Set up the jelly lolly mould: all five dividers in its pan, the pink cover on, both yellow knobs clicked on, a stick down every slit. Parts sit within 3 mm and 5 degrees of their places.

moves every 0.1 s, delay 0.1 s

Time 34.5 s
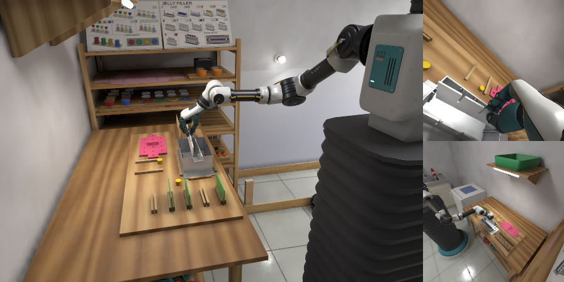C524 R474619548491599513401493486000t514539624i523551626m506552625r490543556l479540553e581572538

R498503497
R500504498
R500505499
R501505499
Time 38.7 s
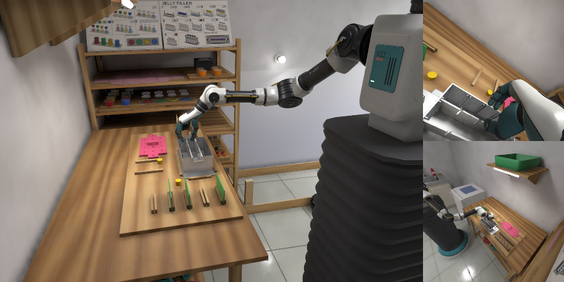C524 R472624544493600497401493486024t515527624i523566625m506566625r490541562l478539558e578573535

R492500438500498498500r500500502
R492500437
R492500437501499499500l500500501
R493500437501499499500r500499501
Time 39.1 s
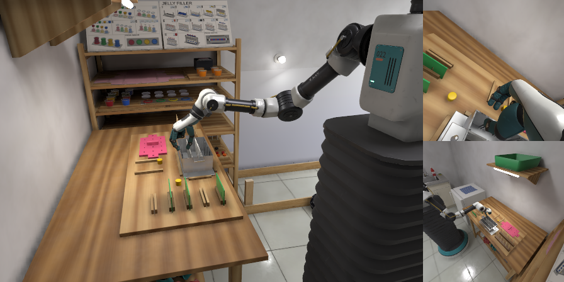C524 R468624519496600498401495484024t515527624i523566625m506566625r490541565l479539559e574582522

R493500437501498499500
R492500438501498499500
R492500438501499498500
R493500438501499498500
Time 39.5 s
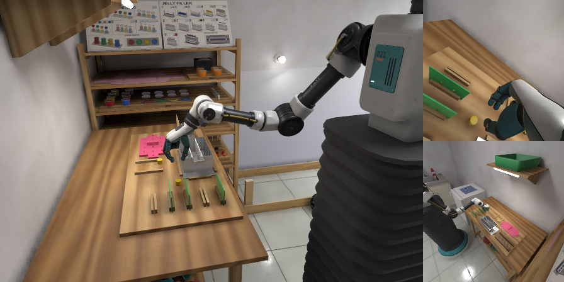C524 R466624498497600499402497482024t515527624i523566625m506566625r490540566l479539560e570589502

R493500440
R494502444501499499500
R496505456500499499500
R498510468
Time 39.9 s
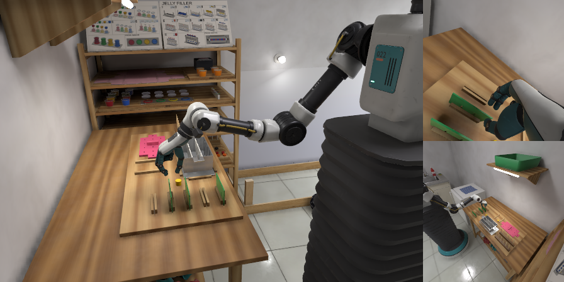C524 R462625472500600500402500481024t515527624i523566625m506566625r490540566l479539560e565590482

R499514484
R500516493
R501511499
hold
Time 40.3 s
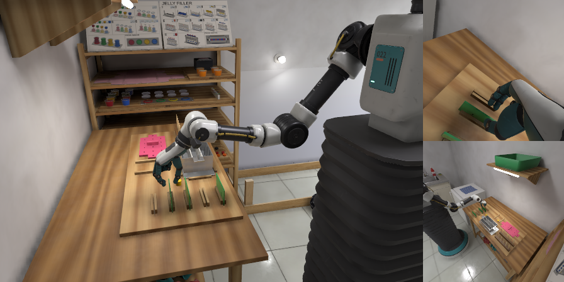C524 R461631466500600500402500481024t515527624i523566625m506566625r490540566l479539560e564589475

hold
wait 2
R501498499
R501501499t500505500i500496500m500495500
R501507500
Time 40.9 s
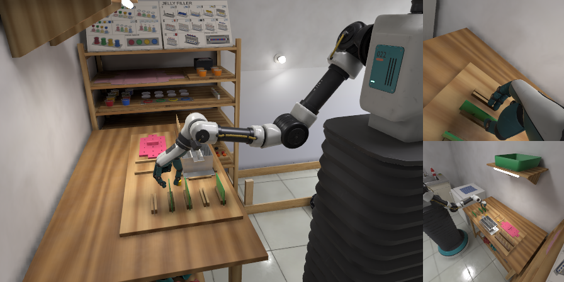C524 R462632466500600500402500481024t515527624i523566625m506566625r490540566l479539560e564590475

R501512500m500495500
R501515501t500504500i500496500m500495500
R500511500t500504500i500496500m500495500
R501505500t500504500i500496500m500495500
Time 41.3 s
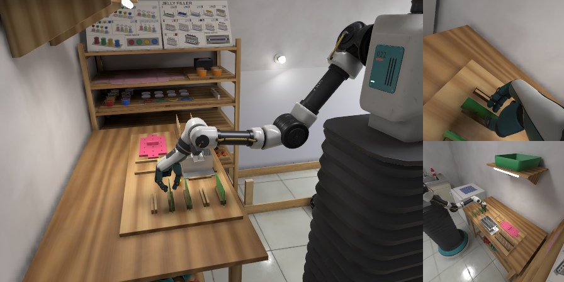C524 R461637467500600500402500481012t515533624i523561625m506559625r490540566l479539560e565590475

Rt500504500i500496500m500495500
Rt500504500i500496500m500495500
Rt500504500i500496500m500495500
Rt500504500i500495500
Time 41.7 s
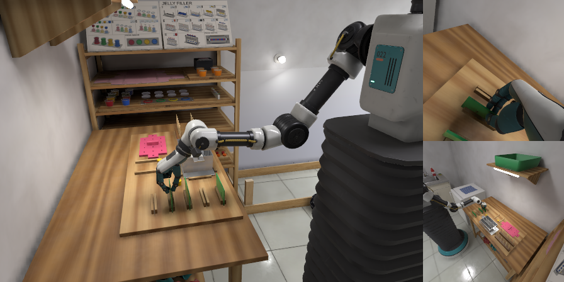C524 R461638467500600500402500481003t515537624i523556625m506554626r490540566l479539560e565590475

Rt500499500i500495500m500500499
Rt500502499i500499500m500498499
R501495499t501509497i499499499m500495497r500500499l500500499
R501487499t501516495i499497498m500492497r500500497l501500497
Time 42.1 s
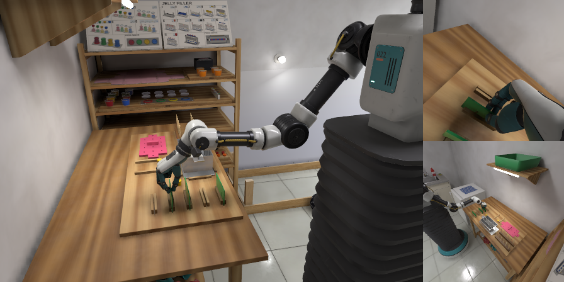C524 R461638467500600500402500481001t515537625i523553626m506553626r490540566l479539560e565590475

R501474500t502519493i499494497m499491495
R501460500t501517494i499493497m499490495r500500497
R501450501r500500497l501500497
R502446503
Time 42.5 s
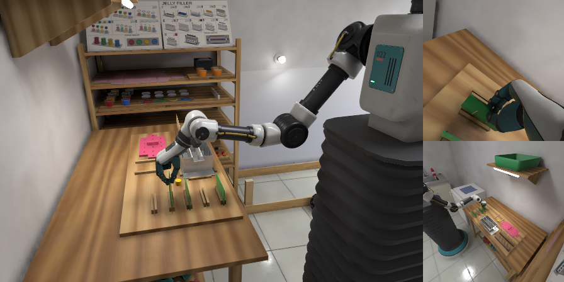C524 R461628467500600500402500481000t515540624i524553625m506552626r490540562l479539557e564589476

R503453507r500500497
R504466511501501500500r500501497l500500498
R505480512501504499500
R504488511502509499500r500501498l500500498
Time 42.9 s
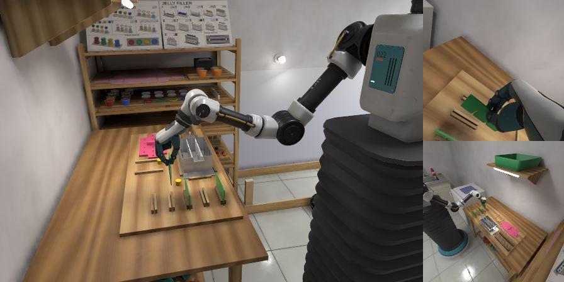C524 R462612470499600500402500482000t515540624i524553625m507552626r490540559l479539554e562588478

R505492512502514499500
R506494515503518499500
R507496519503520499500r499501499l500501499
R508496524504520499500
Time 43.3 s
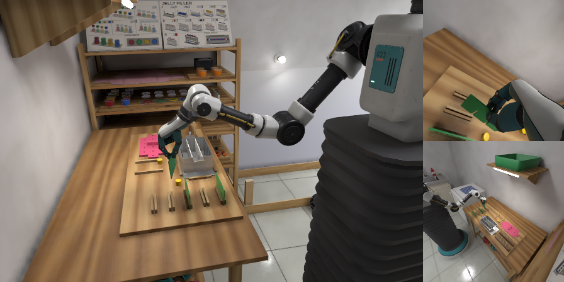C524 R464610476501600503400501501000t515540624i524553625m507552626r490541558l479539552e562588478

R509497528504520499500
R509497529504520499500r500501499l500501499
R509498528503520499500
R509498528503520499500
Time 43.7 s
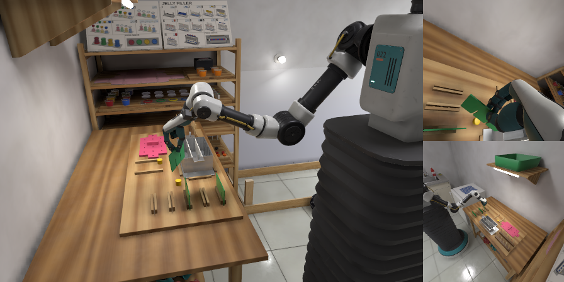C524 R467609487504600507404502528000t515540624i524553625m507552626r490542556l478541551e563589480

R509498528504520499500
R509498528504520499500
R509497528504520499500
R509497528503520499500
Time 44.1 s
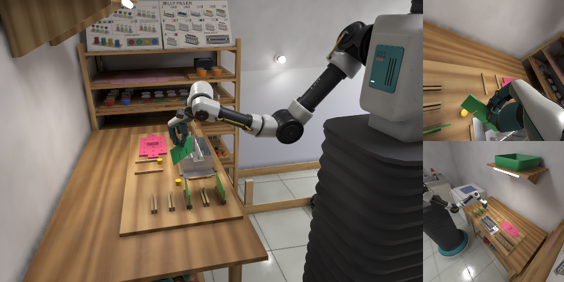C524 R470609497507599509414501550000t515540624i524553625m507552626r490542556l478541551e563588483

R508497528503521499500
R508498529504521499500
R508497528504520499500
R509498528504520499500
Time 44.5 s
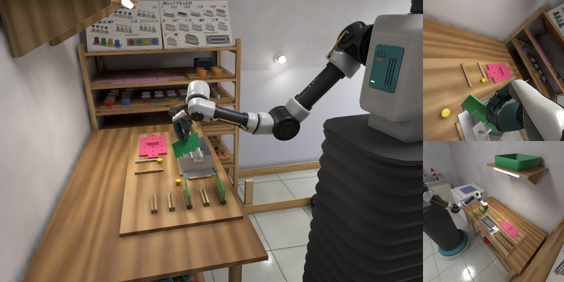C524 R473609510512599511433500575000t515540624i524553625m507552626r490542556l478541551e561587486

R509497528503520499500
R509498528503520499500
R508497527503520499500
R508498523504520499500
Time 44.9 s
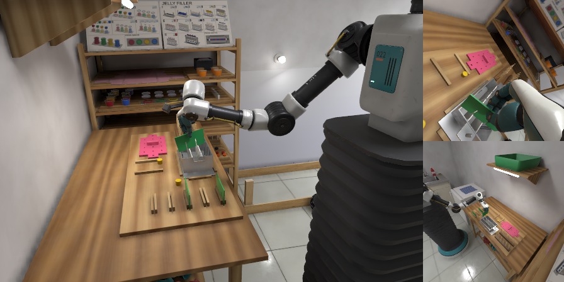C524 R476609521516598511456497590000t515540624i524553625m507552626r490542556l478541551e558584490

R506498516503518499500
R505499511503516499500
R504500510502511499500
R505503514
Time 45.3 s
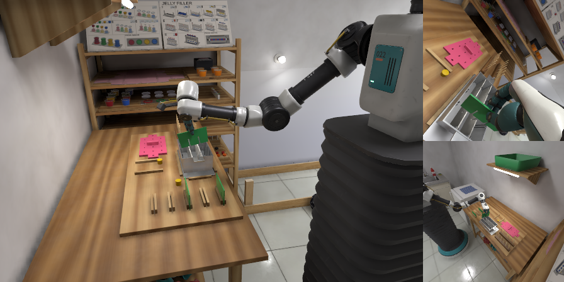C524 R478609528520597511478494597000t515540624i524553625m507552626r490542556l478541551e554580491

R505507514
R505511509
R503510503
R502506499
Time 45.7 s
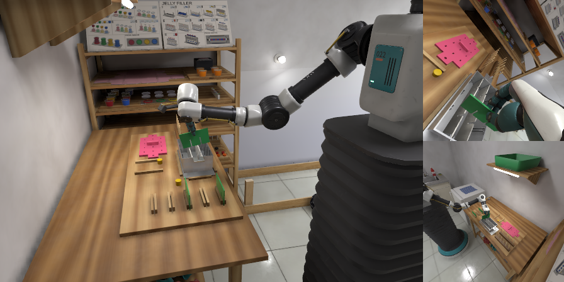C524 R480612532521597511480494598000t515540624i524553625m507552626r490542556l478541551e554579494

hold
hold
hold
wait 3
R502498500
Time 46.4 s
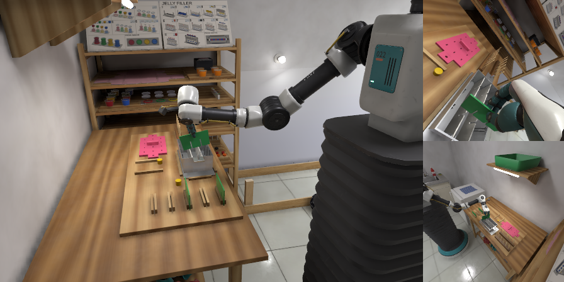C524 R480614532521597511480493598000t515540624i524553625m507552626r490542556l478541551e554580494

hold
hold
hold
Rt502516494r500501500l501499502
hold
hold
Rl501499501
Rt501516494
Rl501499501
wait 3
R500502500498496499500
R499506500497492497500
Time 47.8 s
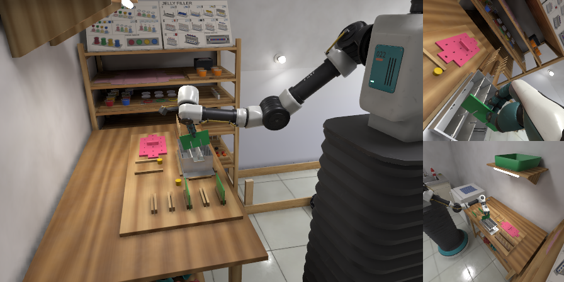C524 R480614532521597511480493598000t516540624i524553625m507552626r490543557l479539553e554580494

R500510500
R501511500499497499500
R501512499
R501512499
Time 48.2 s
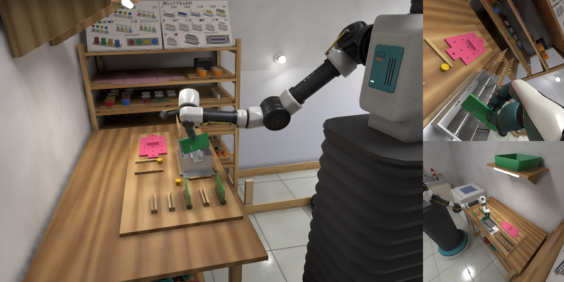C524 R479618533523597509473497596000t516540624i524553625m507552626r490543557l479539553e555580495

R501511499
R501508499
R501507499
R501506499500500501500
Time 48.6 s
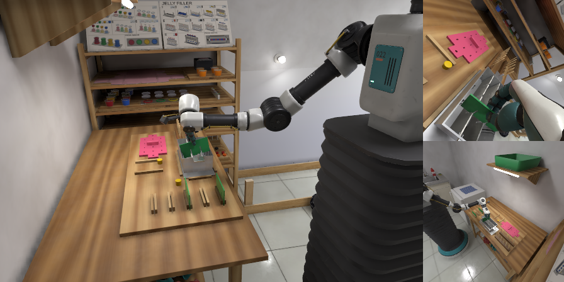C524 R479623533523597509473497596000t516540624i524553625m507552626r490543557l479539553e555581494

R503506500500500504500
R505505500499500508500
R506504501498500510500
R506503501498500510500
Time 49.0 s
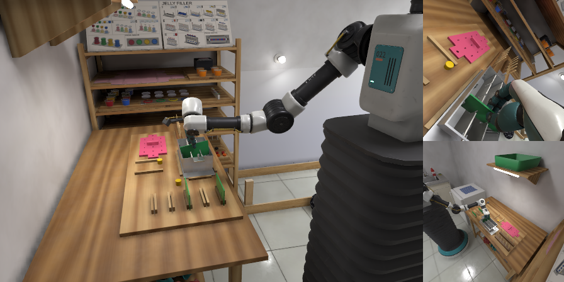C524 R480626533516598508473496596000t516540624i524553625m507552626r490543557l479539553e558583495

R505505500498500509500
R505506500499500507500
R504508500499500506500
R504509500499500504500
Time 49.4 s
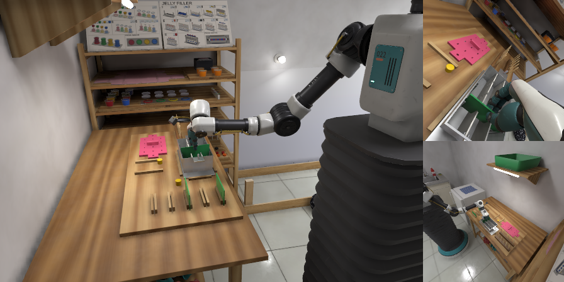C524 R481629533506600506474496596000t516540624i524553625m507552626r490543557l479539553e565588498

R503512499
R501514499500500501500
R501514499
R501510499
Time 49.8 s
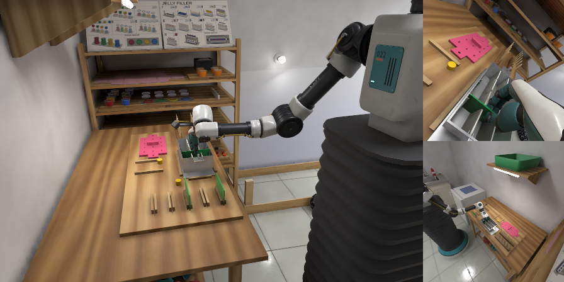C524 R481635533502600505474495596000t516540624i524553625m507552626r490543557l479539553e568589499

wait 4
Rt500508498i499496499m499495498
Rt500499500i500499500m500499500
R501498500t500498500i500502500m500502500
R501497500t500496500i500504500m500504500
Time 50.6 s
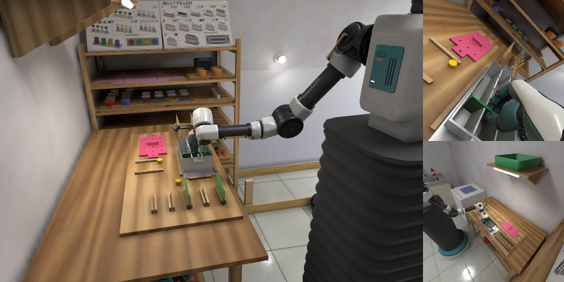C524 R481636533502600506474495596000t516539625i524554625m506552626r490543557l479539553e568589498

R501490500t500490500i502514501m500512500r500499502l500500502
R501481499t500488499i500512500m500514499r500498504
R501471499t500492500i500508500m500510500r500499504l500501504
R502467497m500504500l500500503
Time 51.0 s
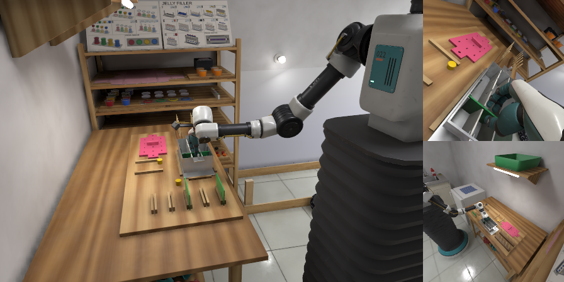C524 R481634533502600505474495596018t516530624i525565626m507563626r490542559l479539555e568589499

R501472493500499500500r500498504l500500503
R501483488500497500500r500498504
R500492486500493500500l500500502
R500495485500488500500r500500502
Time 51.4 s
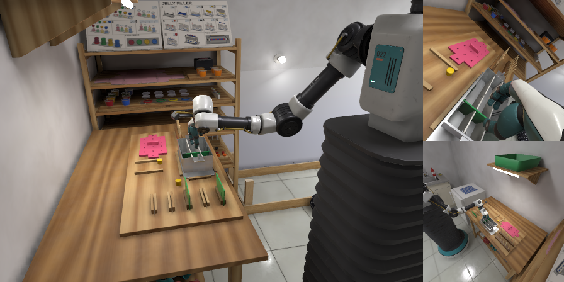C524 R481624531502600505472495596025t516527625i524567625m507567626r490540563l478539558e567589500

R499497481499483499500
R499498475499481499500r500501501
R499499470499479500500
R500500468499479500500
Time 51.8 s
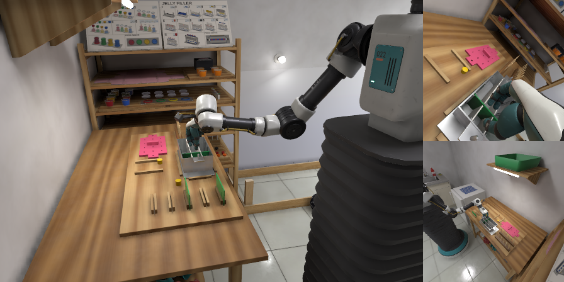C524 R481623525502600505457496590025t516527625i524567625m507567626r490540565l478539560e571591498

R500500468499479500500
R499500468499479500500
R499500469499479500500
R499500469499479500500
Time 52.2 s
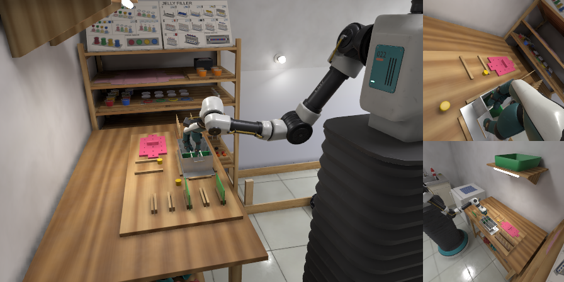C524 R480624512501600504431497572025t516527625i524567625m507567626r490540566l478539560e575595494

R498499469499479500500
R499499468499479500500
R499499468499479500500
R499500468499479500500
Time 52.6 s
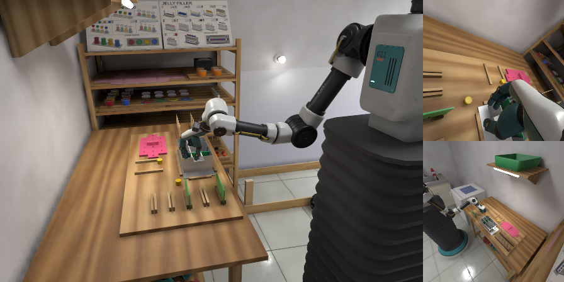C524 R479624501500600504415498552025t516527625i524567625m507567626r490540566l478539560e578596490

R499500468499478500500
R499500469499479500500
R499499469499479500500
R498499469499479499500
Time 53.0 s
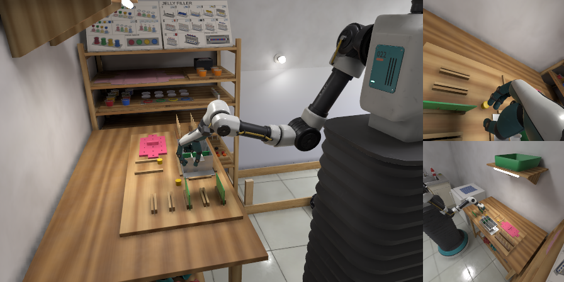C524 R478625487499600502403499522025t516527625i524567625m507567626r490540566l478539560e580598486

R498499470499479499500
R499500474498480500500
R500500481499482500500
R500500487499486500500
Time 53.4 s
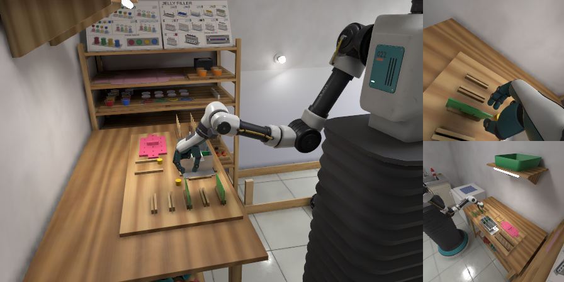C524 R477625476500600501400500494025t516527625i524567625m507567626r490540566l478539560e578597483

R500504487499491500500
R500509486
R501514488
R501515494
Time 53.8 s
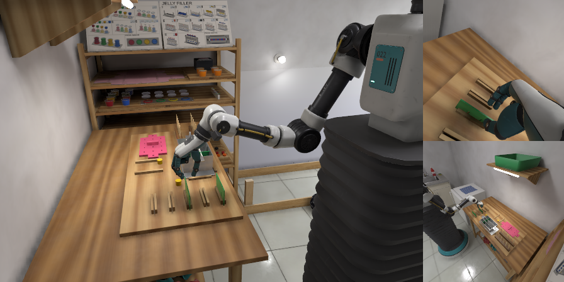C524 R477627471500600500402500480025t516527625i524567625m507567626r490540566l478539560e578597481

R501512499
R501504500
hold
hold
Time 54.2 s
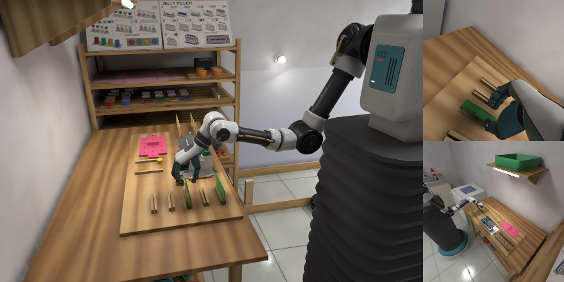C524 R477632469500600500402500480025t516527625i524567625m507567626r490540566l478539560e579597480

hold
R500504499t499506500i500495500m500494500
R499511500
R499515501i500494500m500494500
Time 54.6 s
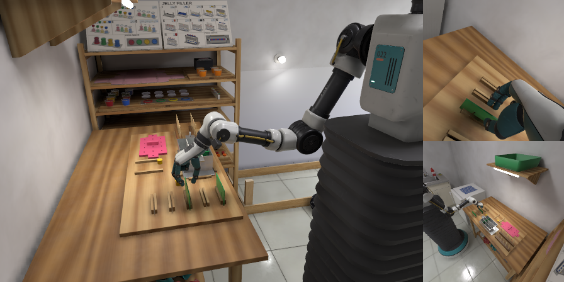C524 R477633469500600500402500481020t515529625i524564626m507564626r490540566l478539560e579597480

R500514501t500505500i500494500m500494500
R500508500t500505500i500494500m500494500
Rt500505500i500494500m500494500
Rt500505500i499494500m500494500
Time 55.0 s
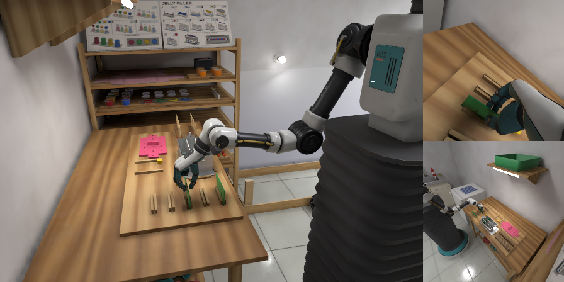C524 R476639470500600500402500481006t515535625i524557626m507556626r490540566l478539560e579598480

Rt500505500i499494500m500495500
Rt500506500m500498500
Rt501507497i499497498m499496497
Rt502513495i499494497m499494496r500500497l501500497
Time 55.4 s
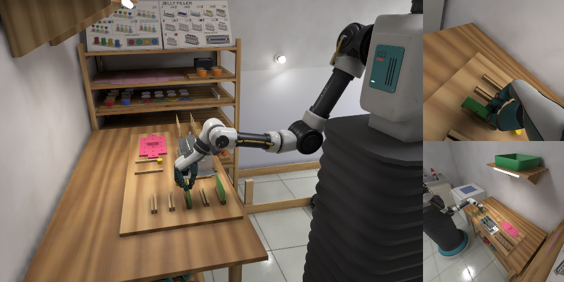C524 R476638470500600500402500481000t515538626i524553626m507553627r490540566l478539560e579598480

R501498500t502518492i498492496m499491495
R501491500r500500497
R501481499i498491496r500500497l501501497
R501467499m499491496
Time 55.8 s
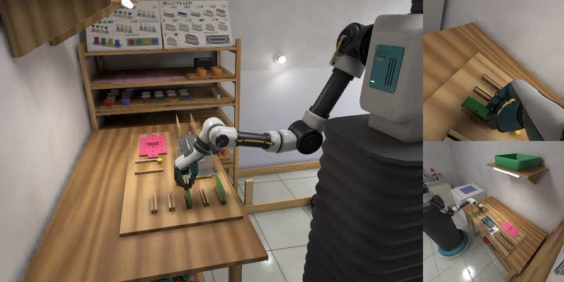C524 R476638470500600500402500481000t515540624i524553625m506553625r490540563l479539557e579598480

R501455500r500500497
R501447502r500500497l500500498
R501447505
R501459510501501500500i497492497r500501497l500500498
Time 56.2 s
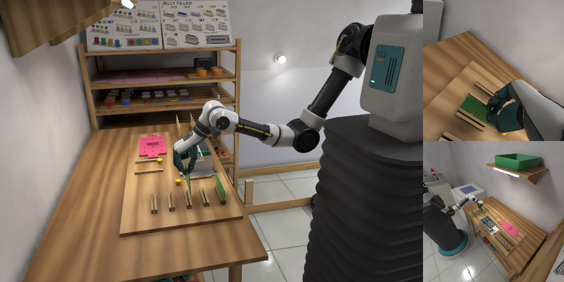C524 R476620471499600500402499481000t515539624i524552625m506552626r490540559l479540554e576596481

R501472513501503499500
R502485514501507499500
R501490512501511499500r499501499l500501499
R501494516503516499500
